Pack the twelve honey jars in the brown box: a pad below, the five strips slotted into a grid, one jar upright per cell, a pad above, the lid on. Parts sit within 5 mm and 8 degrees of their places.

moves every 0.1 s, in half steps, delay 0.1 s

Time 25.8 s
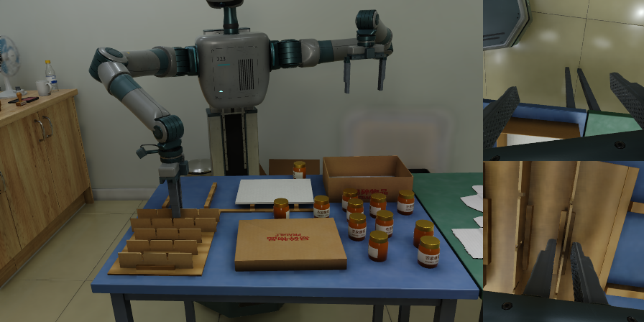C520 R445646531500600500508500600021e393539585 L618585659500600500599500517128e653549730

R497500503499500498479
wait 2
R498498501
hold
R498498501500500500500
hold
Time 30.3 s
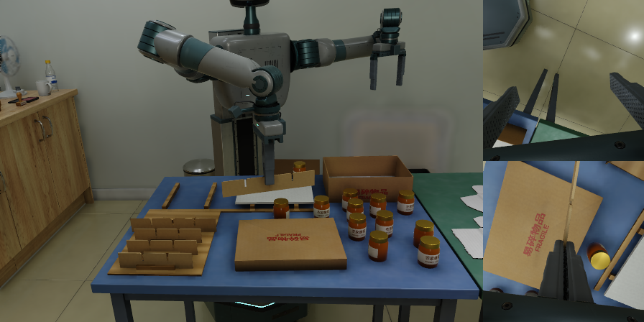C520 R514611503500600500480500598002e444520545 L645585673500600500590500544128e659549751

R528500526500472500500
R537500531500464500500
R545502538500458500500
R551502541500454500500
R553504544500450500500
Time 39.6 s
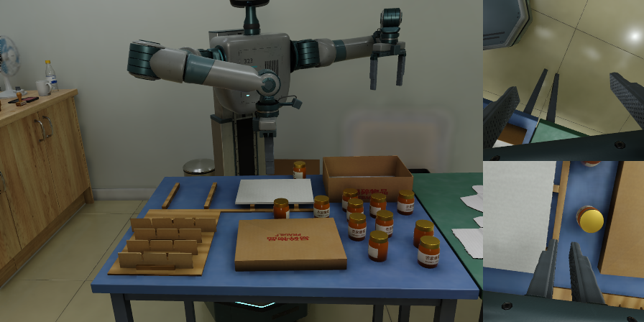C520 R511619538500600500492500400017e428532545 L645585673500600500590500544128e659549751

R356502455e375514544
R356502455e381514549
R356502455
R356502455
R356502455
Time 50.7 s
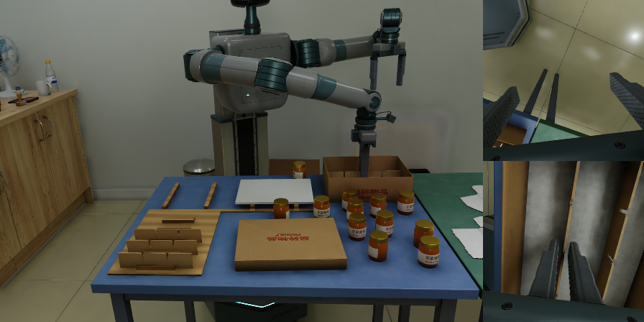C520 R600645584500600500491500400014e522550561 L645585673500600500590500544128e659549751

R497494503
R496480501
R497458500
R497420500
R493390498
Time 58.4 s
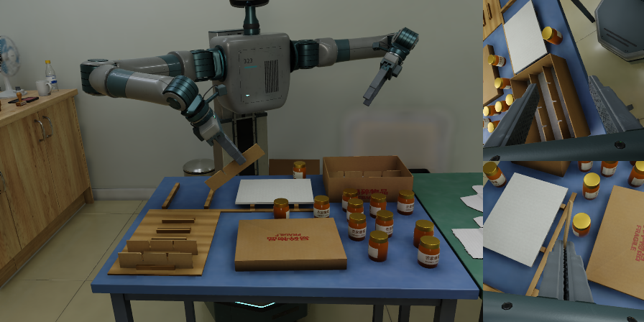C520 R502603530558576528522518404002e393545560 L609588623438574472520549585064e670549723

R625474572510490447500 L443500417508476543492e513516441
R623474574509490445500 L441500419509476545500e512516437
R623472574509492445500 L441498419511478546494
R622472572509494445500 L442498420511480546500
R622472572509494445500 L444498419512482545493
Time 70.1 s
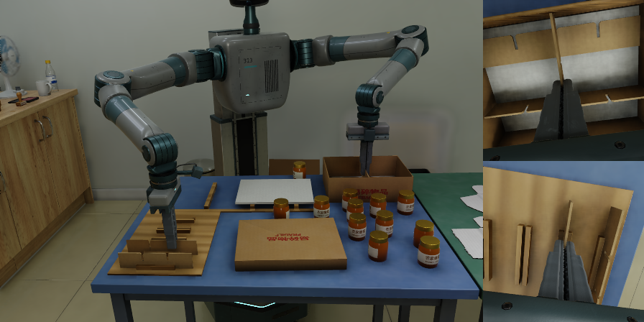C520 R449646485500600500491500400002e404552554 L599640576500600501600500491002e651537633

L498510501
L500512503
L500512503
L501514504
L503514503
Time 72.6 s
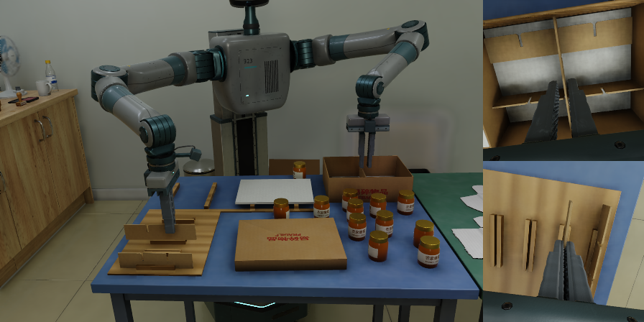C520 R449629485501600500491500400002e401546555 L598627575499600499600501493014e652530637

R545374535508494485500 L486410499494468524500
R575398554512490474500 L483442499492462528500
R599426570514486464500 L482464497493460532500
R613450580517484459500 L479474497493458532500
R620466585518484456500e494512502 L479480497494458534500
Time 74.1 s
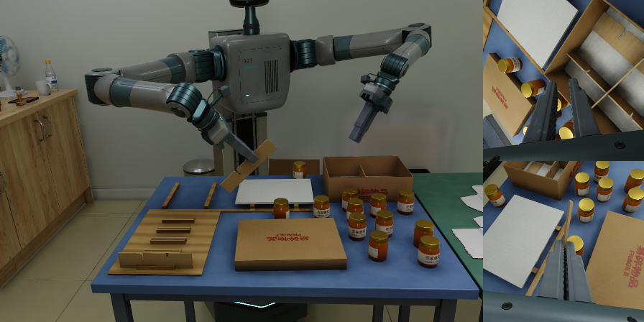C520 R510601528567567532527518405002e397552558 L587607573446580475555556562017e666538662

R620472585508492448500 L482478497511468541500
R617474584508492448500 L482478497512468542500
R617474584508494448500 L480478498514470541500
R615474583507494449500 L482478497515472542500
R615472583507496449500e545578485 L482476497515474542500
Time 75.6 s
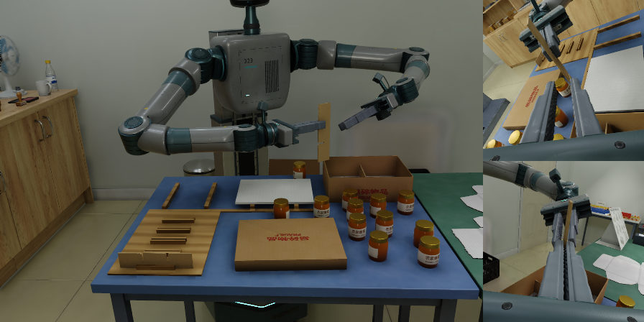C520 R561589564591500542542500409002e417588555 L577594571413527460470534589020e670562675

L486474499523490546500
L486476499523492546500
L487478500521494543500
L487480500518496537500
L490482501516498531500
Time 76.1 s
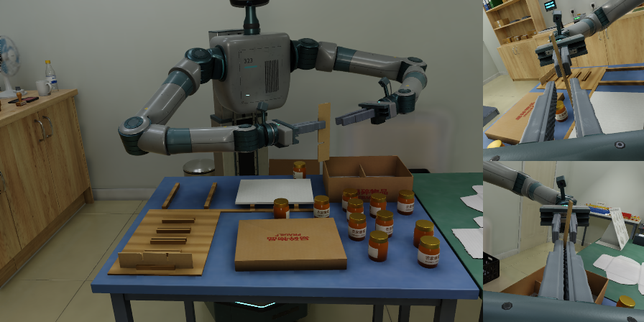C520 R561589564591500542542500409002e417588555 L574590570410507458458509591020e668572676

L493486501511500522500
L496492501506500513500
hold
hold
hold
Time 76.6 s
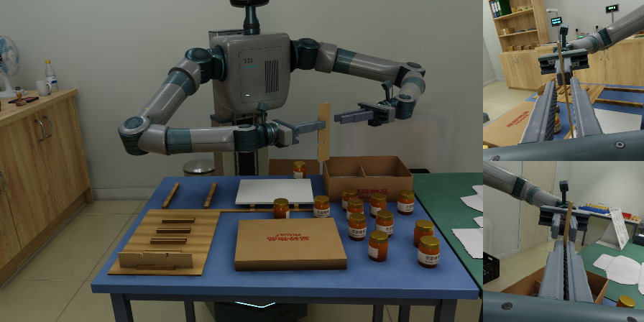C520 R561589564591500542542500409002e417588555 L574588570409500458458500591020e668575676

hold
hold
L497498503
hold
L496498501
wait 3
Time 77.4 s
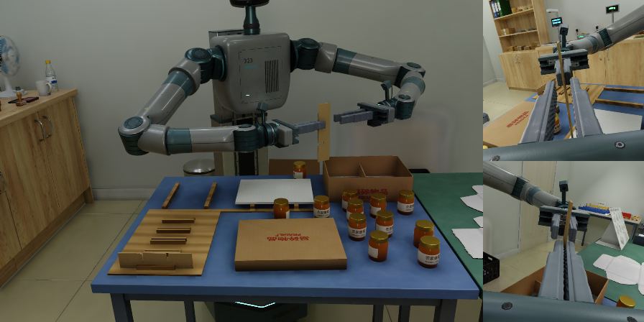C520 R561590564591500542542500409002e417588555 L573588570409500458458500591020e668575676

L498500501
L492510499
L481522493
L461536486
L446544477e478538456
L441540477e478534453
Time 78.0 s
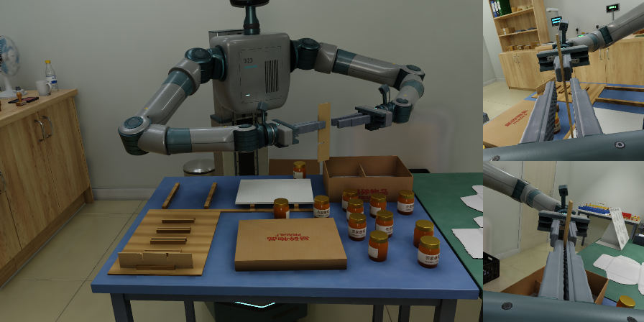C520 R561590564591500542542500409002e417588555 L569593568409500458458500591020e666579672

L448530479500498500500e481526459
L466516487e487516472
Le491508484
hold
L498498501500500500480
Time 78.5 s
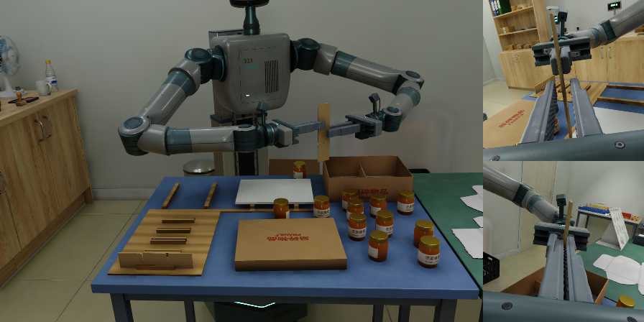C520 R561589564591500542542500409002e417588555 L562597565410500457457500590020e663583667

hold
hold
hold
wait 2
R498500501500500500514
hold
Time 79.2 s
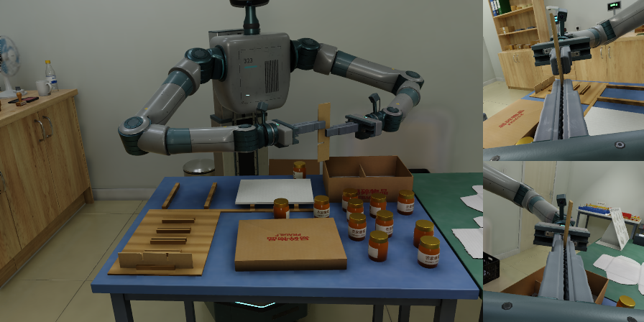C520 R561589564591500542542500409013e417588555 L562597565410500457457500590002e663582667

hold
hold
R492498499 L508500506
R478498493 L522500513
R452500478498500504500 L540502519496500493500
R424504460498500510500 L555506524492500481500
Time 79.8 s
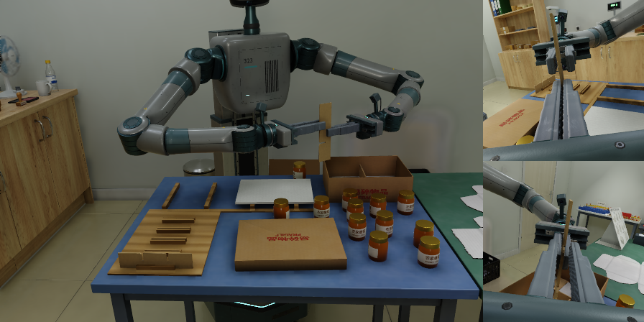C520 R558590563591500542542500409016e415588556 L565597566410500457457500590002e664582669

R401512440497500518500 L559510523484502469500
R391520425495500531500e434424509 L551512517482504460500
R390528415495502541500e444410503 L538516510481506456500
R392532411493502548500e455406499 L531516505479506454500
R394534409495504549500e467416499 L529518504478508453500
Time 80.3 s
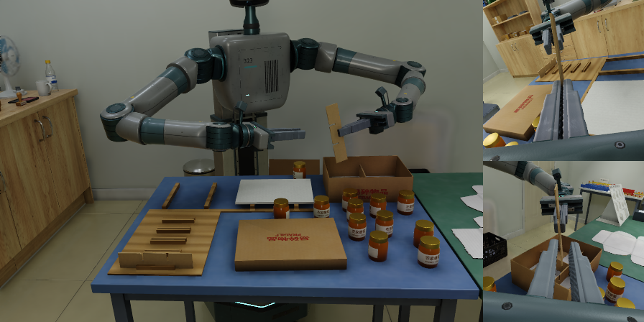C520 R538594548589519542541506409016e402574558 L574600569411518458462521590002e668572674

R391534409493504551500e476426500 L531516505478510453500
R391534409493506551500e483434499 L531516505480512452500
R391534409492508552500e492442497 L531516505480514452500
R391536409492508552500e498448494 L531516505481516453500
R390534408492510552500e503450492 L531516505481518453500e501440483
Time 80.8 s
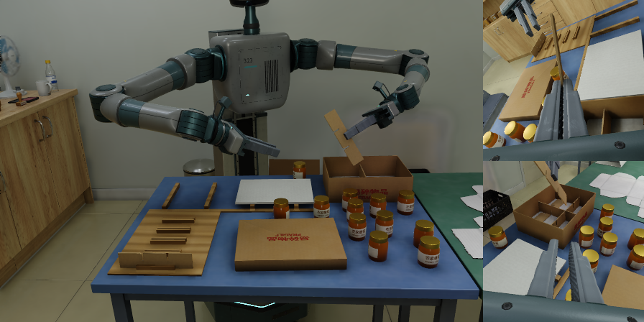C520 R517601530578550537534515407016e397561558 L580603569417540461480544588002e670560673

R390534408490510550500 L532518507482518455500
R390530408490510550500 L532516507482520455500
R390530408490512550503 L532514507485522455500
R390530408489512552500 L532514507485524455500
R388530406488512550500 L534514506486524456500
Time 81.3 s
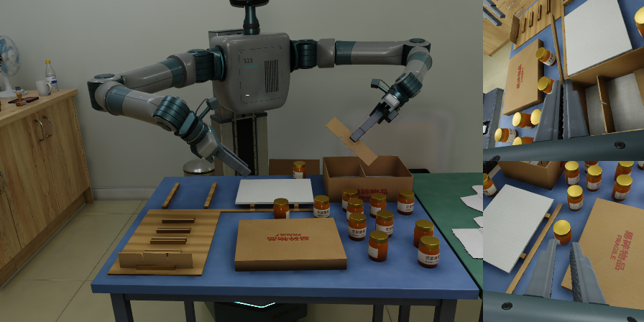C520 R495608511559575528521519404019e399553557 L587607570427560466508556583002e669550670

R387530407486512549500e530468480 L534516506486526456500e494474481
R385528406486514549500 L534514506488528458500e491460474
R387526407485514547500 L535514507489528457500e489458472
R388526406483514548500 L535512507491530458500e488454471
R387526405483514548500 L533514508492532457500e487458469
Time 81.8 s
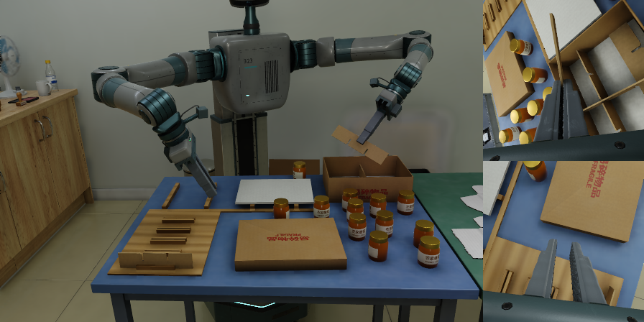C520 R472614492534593516506515401019e404547554 L593610571441576473539556573002e668542666

R388530406482516547500 L533514508493532458500
R388538406482516547500 L535512507495534460500
R399556415481514542500 L535512507496534461500
R416580430485510534500 L536512509496536461500
R443590451487506524500 L536510509499536462500
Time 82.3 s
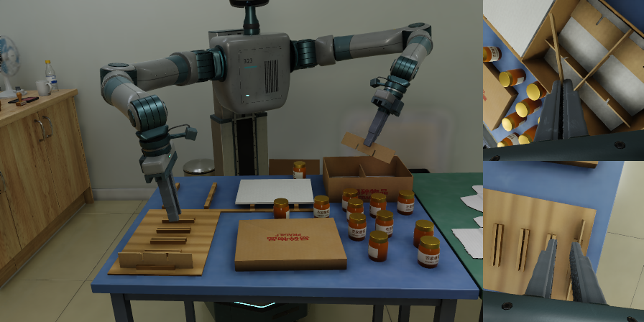C520 R451623474507600504493504400019e412547550 L600613572459589481568544559002e665536660

R468584475492504515500 L538510507500536463500
R488560489 L536510509503538463500
L536510509503538463500e475474455
L536510509504540465500e475470458
L536510509506540466500
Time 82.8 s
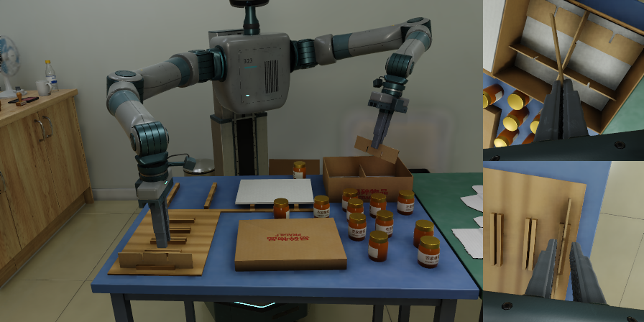C520 R447635470500600500491500400019e414552548 L607615573479597490589524538002e661530653

L536514509508540467500
L536518509510538468500
L532526507509532471500
L524532506506524479500
L515530505505516488500
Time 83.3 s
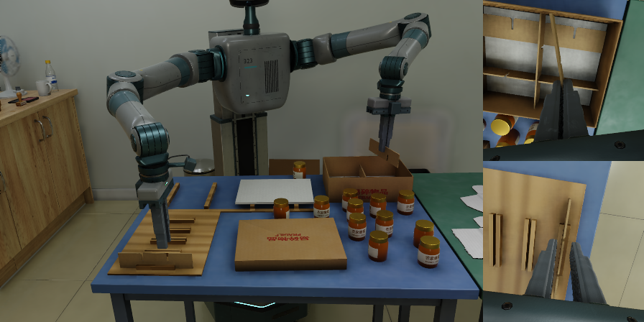C520 R447635470500600500491500400019e414552548 L614620574497600499599503516002e657527646

hold
hold
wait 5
R503496503 L503498503
hold
hold
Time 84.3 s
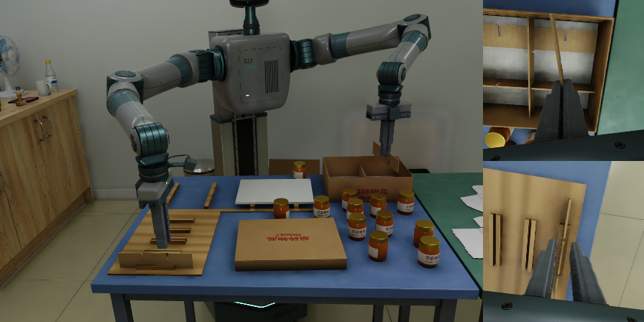C520 R447635470500600500491500400019e414552548 L615622574500600500599500512002e656528644

R501506504 L501516502
R501520504 L501532502500504500500
R501540504 L501544502500516500500
R503552503 L501544502500530500500
R503552503 L500546503500534500500
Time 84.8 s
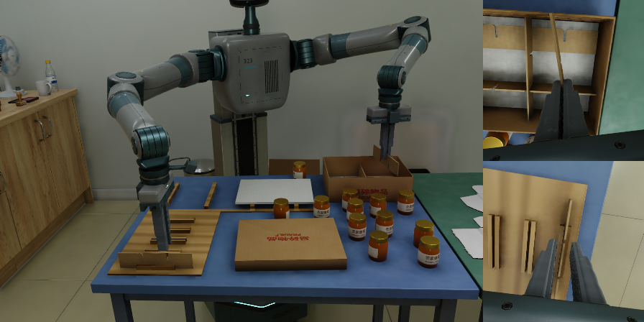C520 R447639470500600500491500400019e415554548 L615627574500600501600500508002e656532643

R503542503 L500546503500532500500e497526487
R501524502 L500546503
L500544503
L500530503
hold
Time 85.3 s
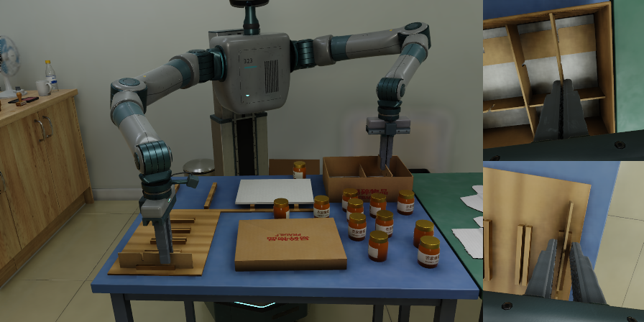C520 R448646470500600500491500400019e416557548 L615636574500600501600500492002e656537641

hold
R501498504500500500481
hold
hold
hold
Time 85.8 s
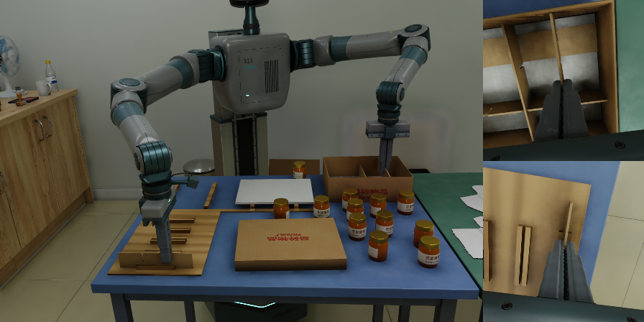C520 R448646470500600500491500400002e416557548 L615638574500600501600500491002e656537641

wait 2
L501502502
L501504502
L501510502498498501500
L501512502
L501512504
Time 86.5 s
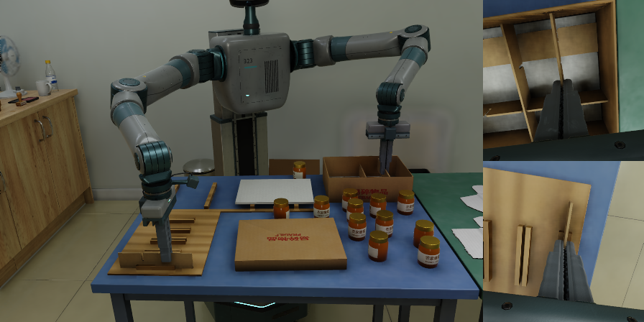C520 R448646470500600500491500400002e416557548 L615639574499600501600501492002e656538641

L500510503
L498510504
L500514503
L500514503
L501514502
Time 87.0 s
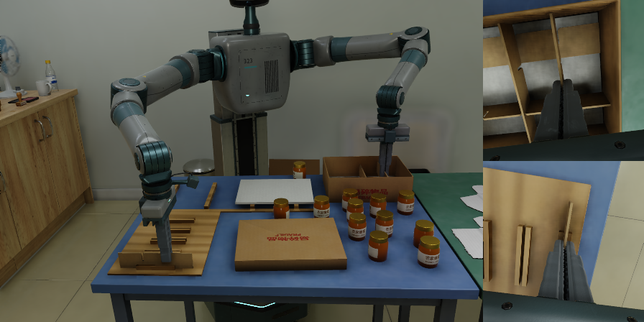C520 R448646470500600500491500400002e416557548 L615642574499600500600501492002e656540641

L501514502
L501514502
L500512503
hold
L500506503
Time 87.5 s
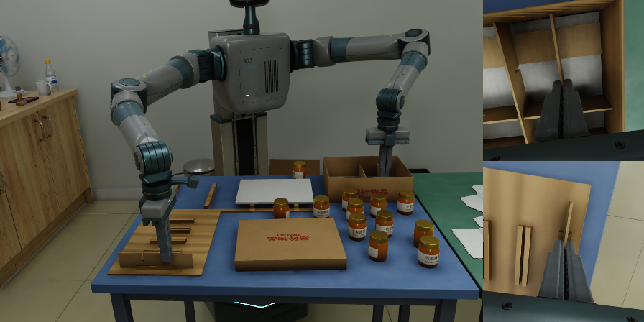C520 R448646470500600500491500400002e416557548 L615644574500600501600501492002e656541640

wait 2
L500504503
L498500504
L498498504
L500502503
L500506503
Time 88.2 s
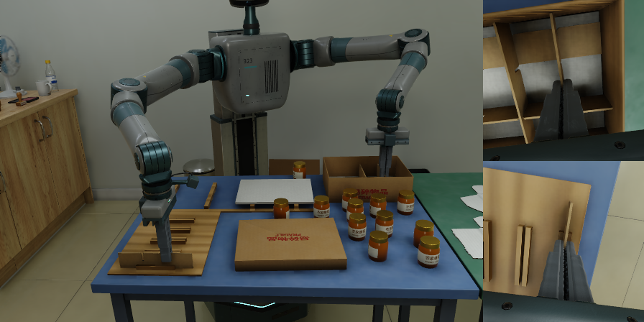C520 R448646470500600500491500400002e416557548 L615644574500600500600500492002e656541640

L500506503500500500500
hold
hold
L500504503
L501500504
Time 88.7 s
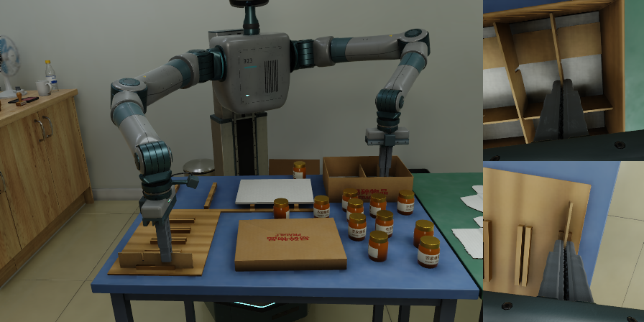C520 R448646470500600500491500400002e417557548 L615644574500600501600500492002e656541640

L501498504
L501502504
L500504503
L500506503
hold
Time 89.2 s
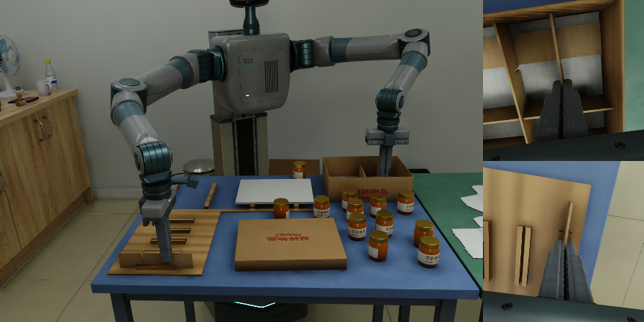C520 R448646470500600500491500400002e416557548 L615644574500600501600500492002e656541640

hold
L501498502
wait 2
L501498502500500500500
L500500503500500500512
hold
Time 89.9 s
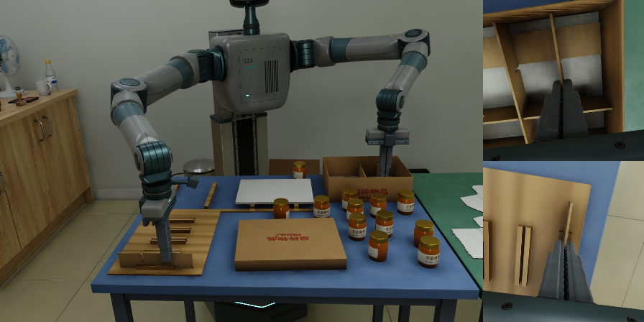C520 R448646470500600500491500400002e416557548 L615644574500600501600500492002e656541640

hold
L500498503
R500494503 L501494502
R500480503 L500482503
R500458503 L500462503
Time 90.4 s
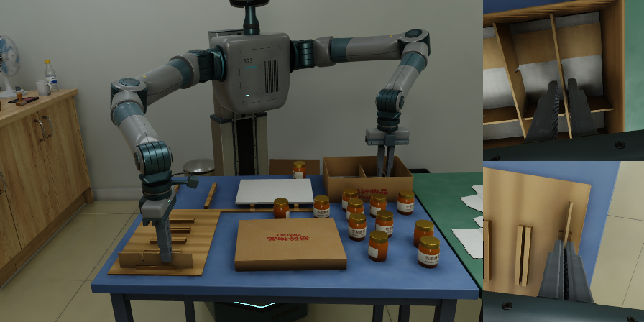C520 R448646470500600500491500400002e416557548 L615644574500600501600501492014e656541640

R501422502 L500424503
R503390503 L500392503498498501500
R505368506 L496370501497492505500e506434529
R512360514503498497500 L488372502495482512500
R532368531507496489500 L480394501493472519500
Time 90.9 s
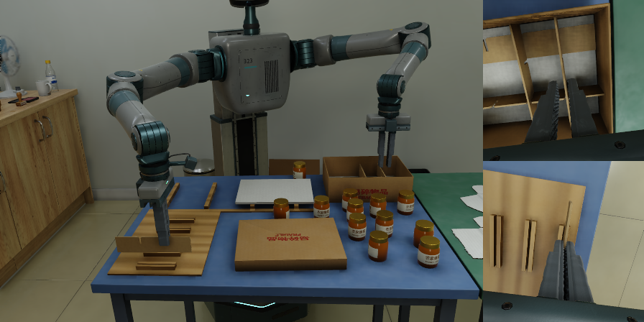C520 R448629470500600500491500400002e413548549 L614627574498600500600502494014e657531645

R558384550510492481500 L473426499492464525500
R588414572514488470500 L472454498493460529500
R607440588516486463500 L469470498493460532500
R618462599518486456500e472506513 L469478498494460534500
R622472603516484454500e472512513 L467480499494460534500
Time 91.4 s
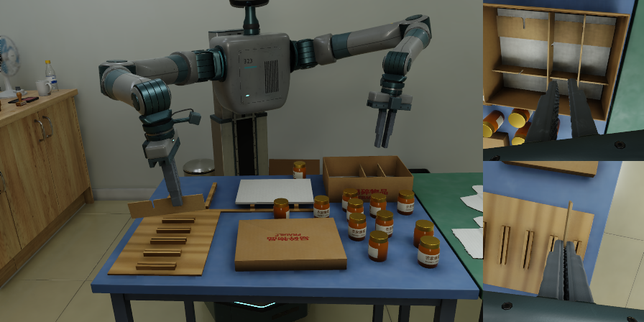C520 R462610482516598507498508400002e408544552 L609614573482598492596519518014e661530653

R624476605518484453500 L469480498497458534500
R624478605517486452500 L469482498499460535500
R625480604517486452500 L469482498501460536500
R625478604514486451500 L469482498501462536503
R625478604514486451500 L467480499504462536500e513520528
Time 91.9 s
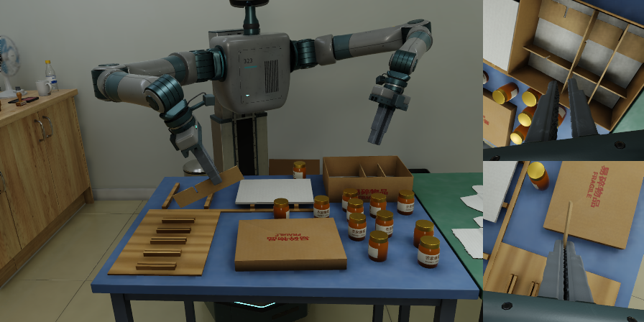C520 R486605501544588520512517402002e402548555 L603610573463591483581541543014e665535660

R624476605512488450500e488534508 L469480500506464537500e513522528
R622476603512488450500 L470478499507464539500e512522526
R622474603511490448500 L469478498507464539500
R623474601510490450500 L469478498508466540500
R621474602510490450500 L469478498511468541500
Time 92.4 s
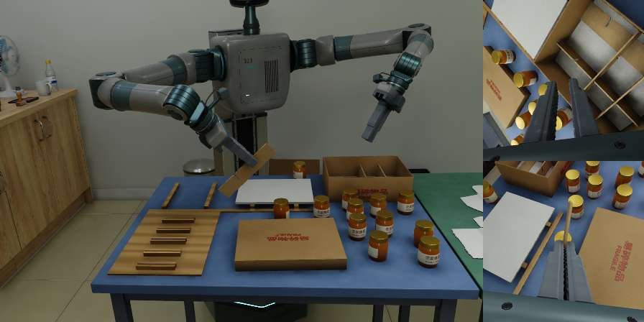C520 R510601521567567531527518405002e400555556 L596606572446581475555556562017e668539666

R620474600510492450500 L470478499511468541500
R620474600508492448500e523562493 L470478499512470542500
R618472599508494448500e526564494 L470478499514472541500
R618472599508494448500 L470478499515472542500
R616472599507496449500 L470476499516474544500
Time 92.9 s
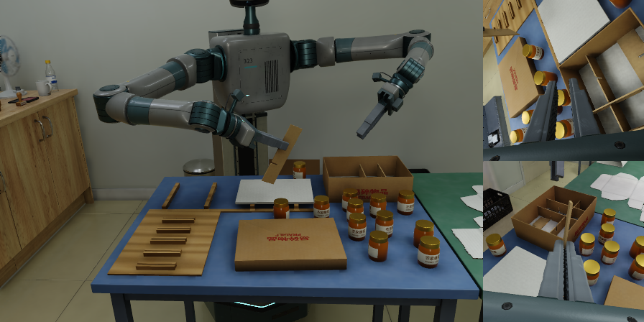C520 R533596541583540539538512408002e403566555 L591603571431566469523561576017e669545671

R614474597507496449500 L472476501516476544500
R609472594505498451500 L473476499518476545500
R600474586506498455500 L472476501519478544500
R579478572504500462500 L470476499521480546500
R558482553505500472500 L470474499521482546500
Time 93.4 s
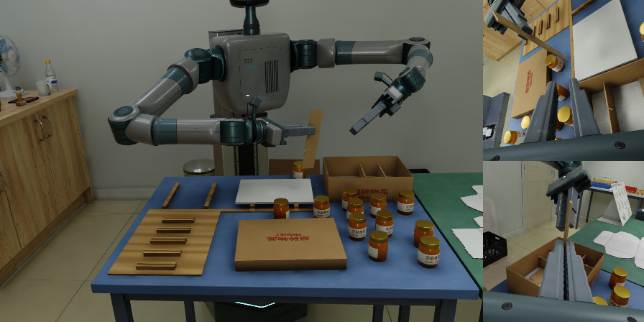C520 R555591559590510543543503410002e414585555 L585598571420547463493553584017e670553674

R533488532503502482500 L473474499521484546500e500538506
L473476499522484544503e498538504
R504496507 L473474499522486544500
L472476501523488546500
L472476501523490546500
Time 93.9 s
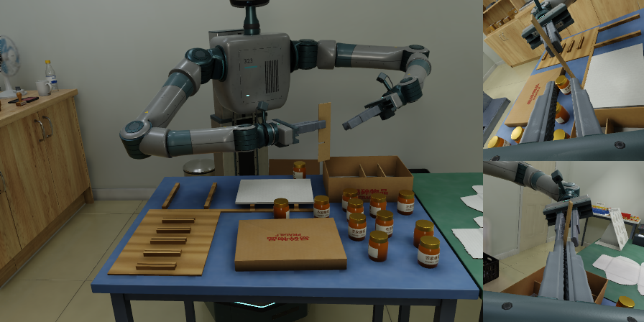C520 R561589564591499542542500409002e417592556 L580594570413527459469534589020e670561675

L474476501523492546500
L477476501522494544500
L477478501519496541500
L480480501517498535500
L483484501513498528500
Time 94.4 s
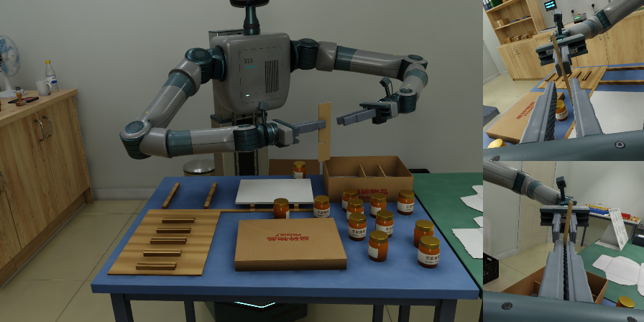C520 R561589564591500542542500409002e417592556 L575589570410507458458509591020e669571676

hold
L494494502505500509500
hold
hold
hold
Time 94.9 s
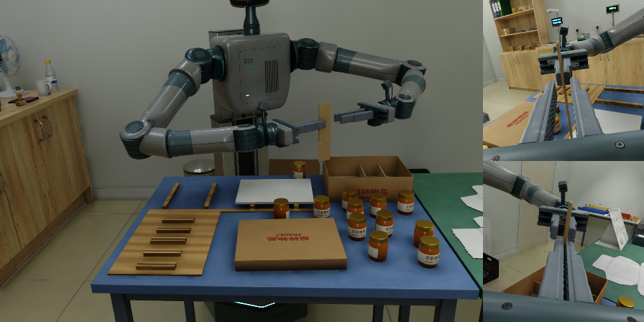C520 R561589564591500542542500409002e417592556 L573588570409500458458500591020e668573676

hold
hold
R498500501
hold
L497498500
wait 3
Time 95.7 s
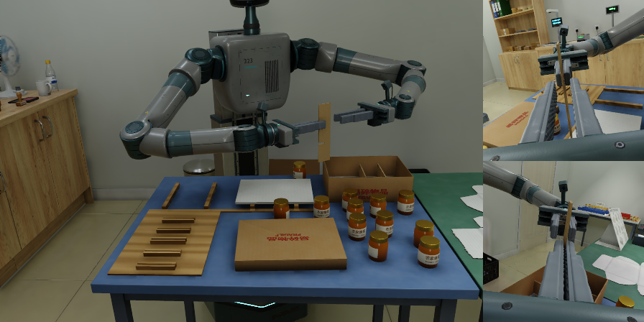C520 R561589564591500542542500409002e417592556 L573588570409500458458500591020e668573675

L497500503
L492510499
L481524493
L463538484
L446548477e479534454
L442542476
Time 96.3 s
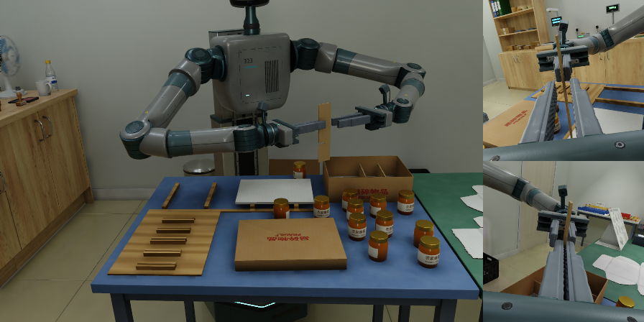C520 R561589564591500542542500409002e417592556 L569593568409500458458500591020e666577672

L449532478
L467516486
L482506494499498498500
hold
L497498503499500498480
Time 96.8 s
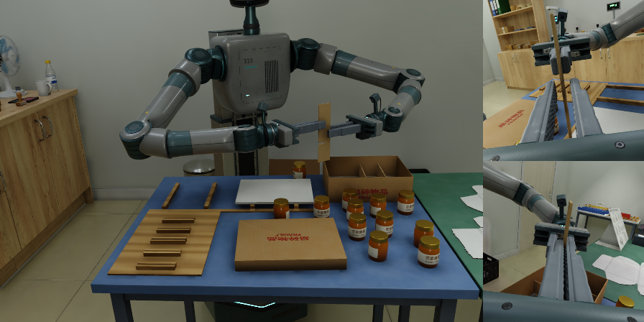C520 R561589564591500542542500409002e417592556 L562597565409500457457500591020e664581667

hold
L498498501500500500500
hold
hold
L500498503
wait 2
R498498501498500501514
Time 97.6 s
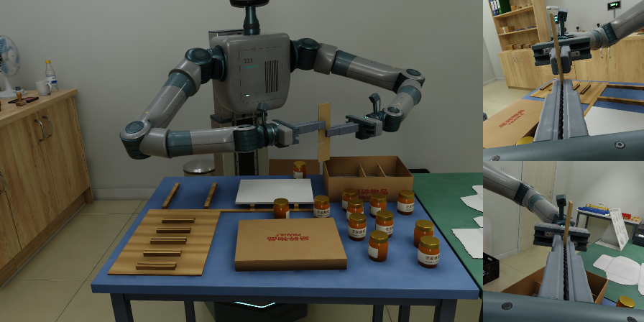C520 R561589564591500542542500409002e417592556 L562597565410500457457500590002e664580667

hold
hold
hold
R493498501 L507498505
R482498494e491496502 L522498513
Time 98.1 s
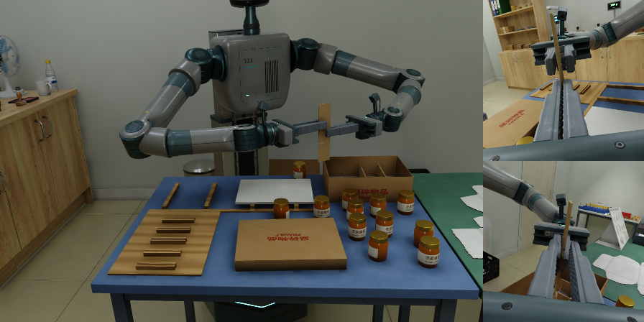C520 R561589564591500542542500409016e417591556 L562597565410500457457500590002e664580667

R457498487e469492510 L537500519496500493500
R428498480e447488521 L548506525492502481500
R402498484e424484534 L542510525484502469500
R383498495e408484547 L530514519482504460500
R373498508e399476554 L513516512479506454500
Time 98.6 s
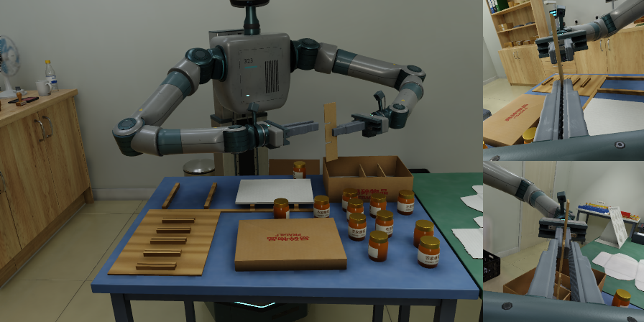C520 R550589561591501542542500409016e406588561 L570598568410507458458509590002e667574672

R370498517e394470561 L508516509478506453500
R369498522e399462563 L505516506478508453500
R375498523e405462565 L506516508478510453500
R392496521e420460558 L506516508481512453500
R418498518e443468544 L506518508481514453500
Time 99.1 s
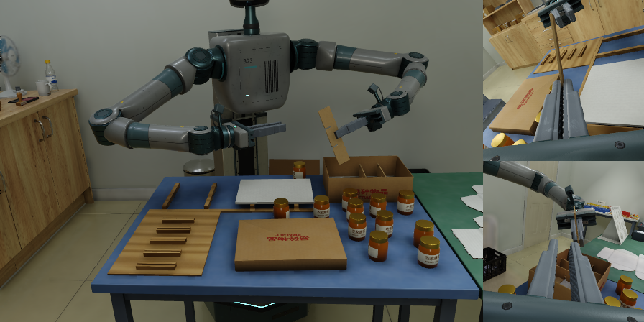C520 R524589564591501542542500409016e385581574 L571602570413529459470534589002e669561670

R445498513e465476527 L506516508481516453500
Re485492513 L508518506481518453500
L511516507482518455500
L509516508482520455500
L508514509485522455500
